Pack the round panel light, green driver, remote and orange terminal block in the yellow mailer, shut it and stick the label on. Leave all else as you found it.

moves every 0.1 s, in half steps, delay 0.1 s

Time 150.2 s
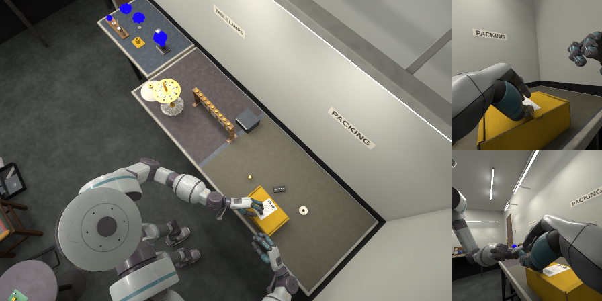C569 R535881270430537561519427566026t522535653i530582655m506582654e508833146 L540901310569565468428561466031t520472654i530421654m506420654e383894372

Rt500489500i500511500m500511500 L465438503t501506499i500489500m500489500e491476540
Rt500488500i500511500m500511500 L446440505t502502499i500488500m500489500e472478540
Rt500488500i500511500m500511500 L431448504t502502499i500488500m500489500e456480536
Rt500490500i500509500m500509500 L427444504t501506500i500489500m500489500e450478534
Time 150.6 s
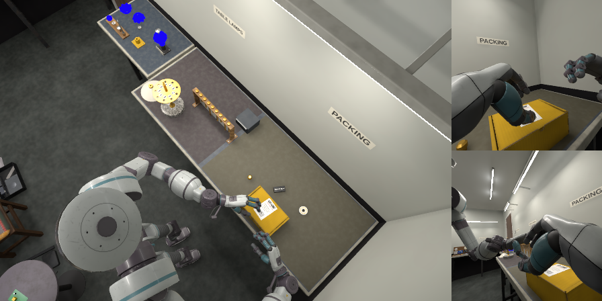C569 R535881270430537561519428566050t522523653i530593655m506593654e508833146 L532889310569565468428560466050t521479653i530408655m506408654e380890378

L427448504e451476532
L438460503e456480525
L454468502e468484520
L475484501e481490511
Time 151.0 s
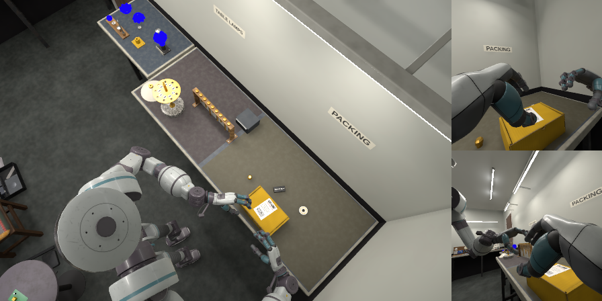C569 R535881270430537561519427566065t522515653i530600655m506601654e508833146 L518879311569565468428560466065t521485653i530400655m506399654e370886385

L491496500e493496505
hold
hold
hold
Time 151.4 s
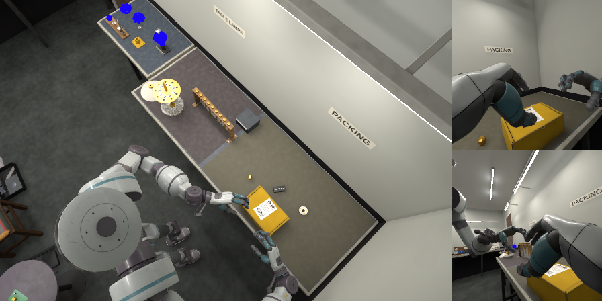C569 R535881270430537561519427566065t522515653i530600655m506601654e508833146 L516878311569565468428560466065t521485653i530400655m506399654e368885386

hold
R498500499 L501500498
hold
L500500500
hold
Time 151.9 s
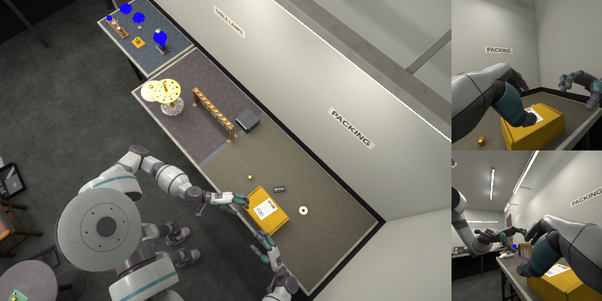C569 R535881270430537561519427566065t522515653i530600655m506601654e508833146 L516878311569565468428560466065t521485653i530400655m506399654e368885386

hold
hold
hold
hold
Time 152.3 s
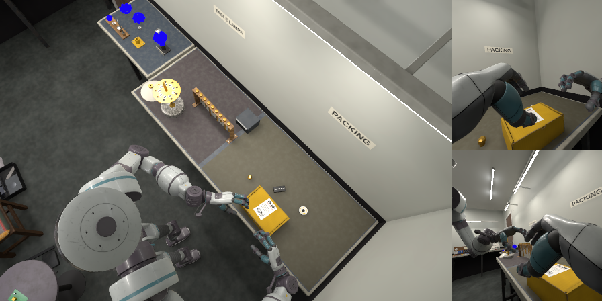C569 R535881270430537561519427566065t522515653i530600655m506601654e508833146 L516878311569565468428560466065t521485653i530400655m506399654e368885386

hold
hold
hold
hold
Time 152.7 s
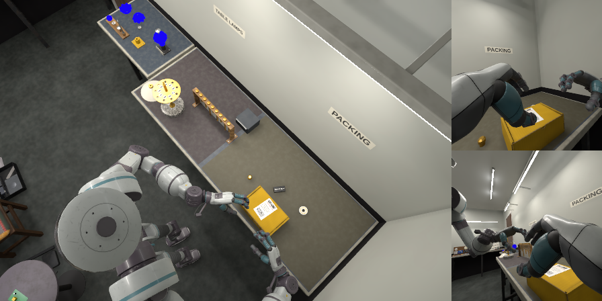C569 R535881270430537561519427566065t522515653i530600655m506601654e508833146 L516878311569565468428560466065t521485653i530400655m506399654e368885386

done
